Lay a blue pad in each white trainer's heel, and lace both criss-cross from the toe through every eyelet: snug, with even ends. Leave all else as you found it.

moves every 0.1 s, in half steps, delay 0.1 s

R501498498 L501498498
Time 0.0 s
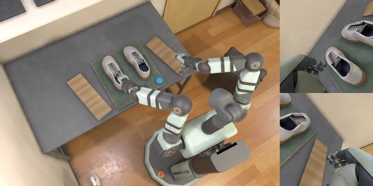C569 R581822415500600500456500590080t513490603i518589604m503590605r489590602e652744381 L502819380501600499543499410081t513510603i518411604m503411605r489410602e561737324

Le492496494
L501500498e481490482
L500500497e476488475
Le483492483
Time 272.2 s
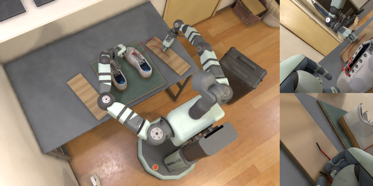C569 R574873473500600500434500425007t515525590i515553591m505536563r492534556e618804432 L499833440522595522441530425009t513476605i513445606m505463562r492466555e478790344

Rt500501500i500499501
Rt499504500i500496501
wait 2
Rt500502501i500496501
R505504497t500502500i500496500
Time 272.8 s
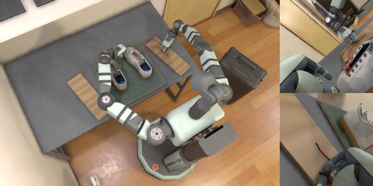C569 R574873473500600500434500425002t514529590i515551591m505536563r492534556e617804432 L499833440522595522441531425009t513476605i513445606m505463562r492466555e478790344

Rt500502500i500496500
Rt500503500i500495501
Rt500503500
Rt500504500
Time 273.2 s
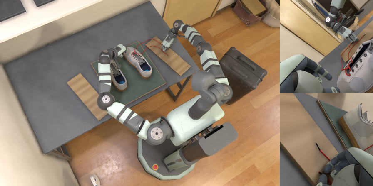C569 R573873472500600500434500425000t514531590i515549591m505536563r492534556e617804432 L499833440522595522441530425009t513476605i513445606m505463562r492466555e478790344

R506506499500500500500i501495500
Rt501504500i501495500
Ri501495500
Rt500504500i500495499
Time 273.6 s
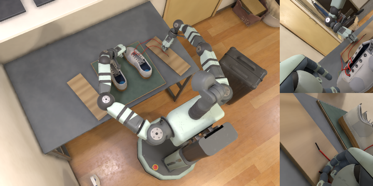C569 R573873473500600500434500425000t514535591i516546592m505536563r492534556e617804432 L499833440522595522441531425009t513476605i513445606m505463562r492466555e478790344

Rt500505500
R507506498t500501499i500497499
Rt501503498i501496498m500500499r500500499
R505504497t501506496i501493496m500500498r500500497
R505496497t501508496i501492496m500500497 L501496498500498497500
R505486497500502500500m500500497 L503492497501496496500
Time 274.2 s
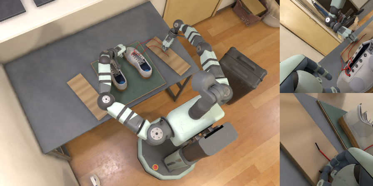C569 R573873473500600500434500425000t514536591i516546592m505536562r492534555e617804432 L499833440522595522441530425009t513476605i513445606m505463562r492466555e478790344

R498472499497510503500m500500497r500500498 L501486493502494491500
R492462501493518505500m500500497r500500498 L499480489501492486500
R486458504489526507500r500500498 L497476487502488481500
R484458507486532507500m500500497r500500498 L497474487502486478500
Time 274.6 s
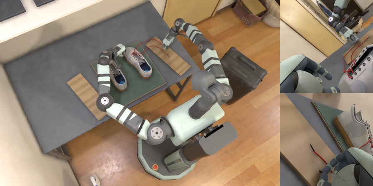C569 R573870473499600499431498428000t514536591i515545592m506537558r492534552e619800432 L499831440525594523445533424009t513476605i513445606m505463562r492466555e476791341

R480456509486536507500r500500498 L497472487503486477500
R481456508488536508500m500500497r500500498 L497470487503486477500
R481456508488536508500r500501498 L497470487503486477500
R482456509486536507500m500501498r500501498 L500472487503486477500
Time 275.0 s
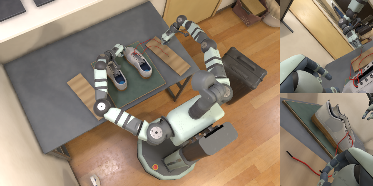C569 R568860475492599489415488449000t514536591i515545592m506537555r492534549e623797433 L498825437539588528460543419009t513476605i513445606m505463562r492466555e473794335

R481456510485534509500 L500472487503486477500
R480454509484534510500r500501499 L497472487502486476500
R480452509483532512500 L497472487502486476500
R478448511481532513500 L497472487503486477500
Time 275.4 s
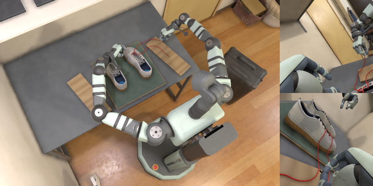C569 R564851478483597482406478473000t514536591i515545592m506538553r492535548e627792433 L498819435550580533476550417009t513476605i513445606m505463562r492466555e470798329

R478448511480530515500 L500472487503486477500
R478446511479528516500 L499472489503484477500
R477446509476526516500 L500472490503484477500e497528482
R477444509476524516500 L500472490503486477500e498526483
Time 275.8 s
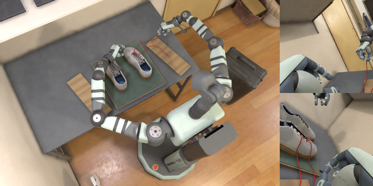C569 R559840481468591474406467498000t514536591i516545592m506538553r492536547e631791433 L498813433559570540493554416009t513476605i513445606m505463562r492466555e469801323

R475444511476524519500 L500472490503486477500
R477442509476524519500 L500470490503486477500
R478444505476524519500 L504470493503486477500
R475440502475524518500 L505470494503486477500
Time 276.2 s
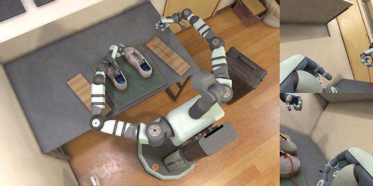C569 R553829483452580465412457521000t514536591i516545592m506538553r492536547e633792433 L498807432565559548511555417009t513476605i513445606m505463562r492466555e468806319

R474442497475522518500 L505472494503486477500
R472440493475522518500 L504470495503486477500
R472438487475522518500 L505472497503486477500
R472436484473522517500 L507470498503484477500
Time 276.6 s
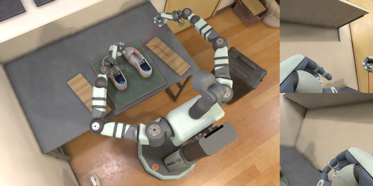C569 R547816483436566461424452543000t514536591i516545592m506538553r492536547e637790433 L499801431569547555528553420009t513476605i513445606m505463562r492466555e468808315

R471438479474522515500 L510470498503486477500
R469436475472522515500 L508468499503486477500
R470436467472522515500 L510468500503486477500
R468436463472522515500 L512470502503486477500
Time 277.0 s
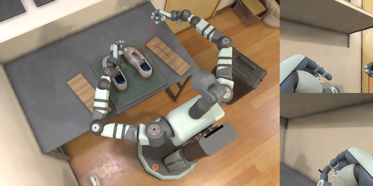C569 R540802480423550461438454563000t514536591i516545592m506538553r492536547e643787432 L500794431569534563545548425009t513476605i513445606m505463562r492466555e468809314

R466434459470522514500 L513470503503486477500
R468432458470520514500e505490497 L512470505502486478500e506512518
R467432455471520513500 L513468506502484478500e505510519
R467436455473520514500 L515468507503484477500e503498521
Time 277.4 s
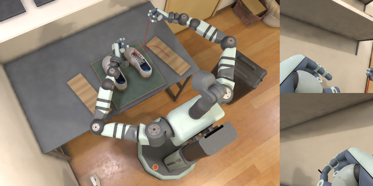C569 R533788472413533464453464581000t514536591i516545592m506538553r492536547e646784430 L502787433567522571559541431009t513476605i513445606m505463562r492466555e468811316

R466432454472520515500 L516466508503486477500e502486523
R466434456470520514500 L516468508503486477500
R464432455470520514500 L518468510503486477500
R466432454470520514500 L518468512503486477500
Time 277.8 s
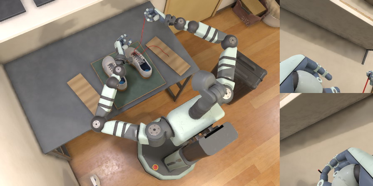C569 R526776464406519471467476591000t514536591i516545592m506538553r492536547e645780430 L504781435563511577571532437009t513476605i513445606m505463562r492466555e469809320

R467432455473520514500 L518466512502486478500
R469432456474520512500 L520466511502484478500
R477440465480514509500 L518464510503484477500
R486450476489508504500 L520466511503486477500
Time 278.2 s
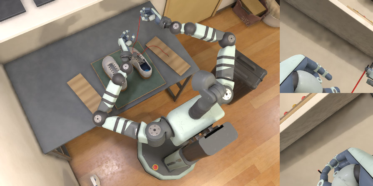C569 R518760455401503484484495599000t514536591i516545592m506538553r492536547e638772429 L508774438555499584582519447009t513476605i513445606m505463562r492466555e471808328

R495460488496504502500 L520466514502486478500
R501470493 L521468515502486478500
R503482497 L520472519502488481500
L519478524502492488500
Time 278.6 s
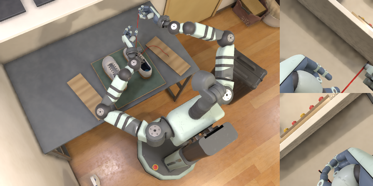C569 R516752452401500487487500599000t514536591i516545592m506538553r492536547e634766427 L512767441545489589589505455009t513476605i513445606m505463562r492466555e475806337

R500504497 L516486521
R501512496 L510492516501498498500
hold
L503498500500500500500
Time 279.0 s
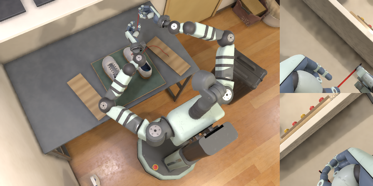C569 R516752452401500487487500599000t514536591i516545592m506538553r492536547e634766427 L515764446541486590591500458009t513476605i513445606m505463562r492466555e478805344

R501500498
hold
hold
hold
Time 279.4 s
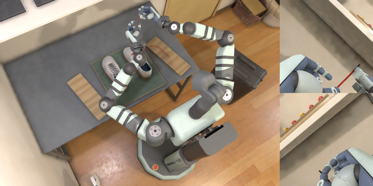C569 R516753452401500487487500599000t514536591i516545592m506538553r492536547e634767427 L515764446541486590591500459009t513476605i513445606m505463562r492466555e479804344

hold
hold
hold
hold
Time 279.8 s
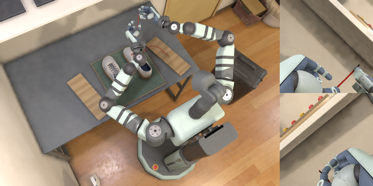C569 R516753452401500487487500599000t514536591i516545592m506538553r492536547e634767427 L515764446541486590591500459009t513476605i513445606m505463562r492466555e478804344

hold
hold
hold
hold
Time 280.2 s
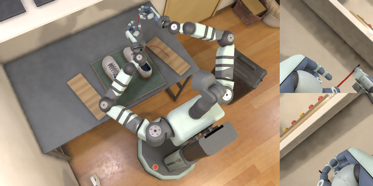C569 R516753452401500487487500599000t514536591i516545592m506538553r492536547e634767427 L515764446541486590591500459009t513476605i513445606m505463562r492466555e478804344

hold
hold
hold
hold
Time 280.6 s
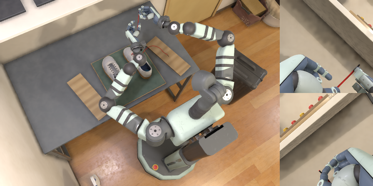C569 R516753452401500487487500599000t514536591i516545592m506538553r492536547e634767427 L515764446541486590591500459009t513476605i513445606m505463562r492466555e478804344

L507494511
L513488521
L518488528
L517492527
L510496516
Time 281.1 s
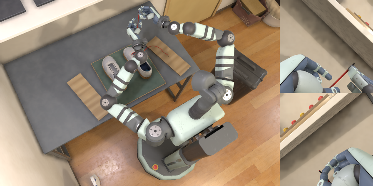C569 R516753452401500487487500599000t514536591i516545592m506538553r492536547e634767427 L517762450541486590591500459009t513476605i513445606m505463562r492466555e481803348

L502496504
hold
hold
hold
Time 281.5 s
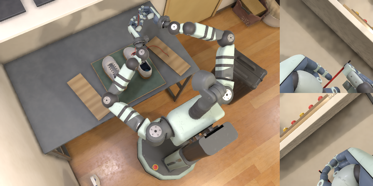C569 R516753452401500487487500599000t514536591i516545592m506538553r492536547e634767427 L518762453541486590591500459009t513476605i513445606m505463562r492466555e482802350

hold
hold
hold
hold
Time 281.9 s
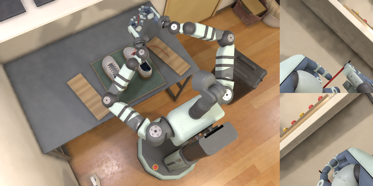C569 R516753452401500487487500599000t514536591i516545592m506538553r492536547e634767427 L518762453541486590591500459009t513476605i513445606m505463562r492466555e482802350

hold
Lt500498500i500503500
Lt500494500i500507500
hold
Lt500495500i501507500
Lt500495500i501507499
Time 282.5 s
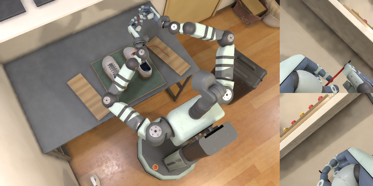C569 R516753452401500487487500599000t514536591i516545592m506538553r492536547e634767427 L518762453541486590591500459002t513472605i513450606m505463562r492466555e482802350

Lt500495500i501506499
Lt500495500
Lt500498500
Lt500494498i501506498m500500498r500500499
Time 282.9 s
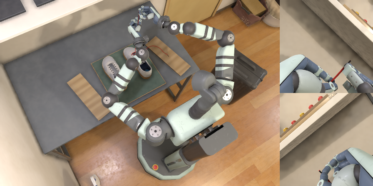C569 R516753452401500487487500599000t514536591i516545592m506538553r492536547e634767427 L518762453541486590591500459000t513466605i514456606m505463562r492466555e482802350

Lt500494498i501507498m500500497r500500498
hold
Lm500500497r500500498
Lt501494498i501506498m500500497r500500498
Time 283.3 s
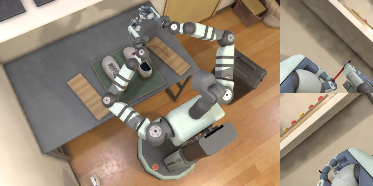C569 R516753452401500487487500599000t514536591i516545592m506538553r492536547e634767427 L518762453541486590591500459000t513465605i514458605m505463560r492466553e482802350

Li501506498r500500498
Lm500500498r500500498
Lr500499498
hold
Li501506498m500500499
